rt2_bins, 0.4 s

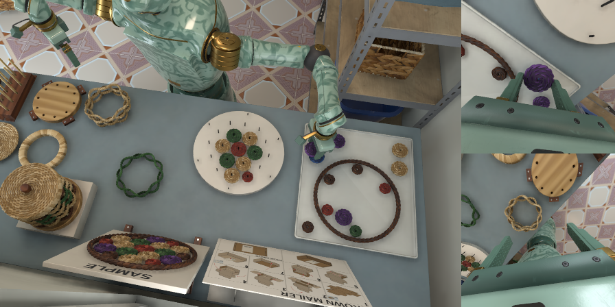R 396 -209 281, 1 0 -100, -33 -95 0, 110. L 242 645 85, 0 1 -100, -77 -64 -1, 57. Base. Camera 798 621 1140, -35 -20 -92, -46 89 -1

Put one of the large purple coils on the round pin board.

0 128 128 128 128 128 128 0 171 82 128 129 129 71 142 128 128 128
